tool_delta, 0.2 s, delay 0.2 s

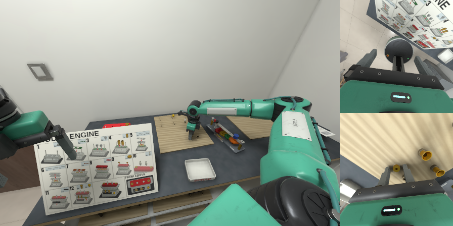R 138 528 537, 0 100 0, 39 0 92, 37. L -294 240 147, 0 100 0, 85 0 53, 110. Base. Head -32 33. Camera 557, 0 55 84, 100 0 0

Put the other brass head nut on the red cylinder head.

R500500504 L500500500 B500500500
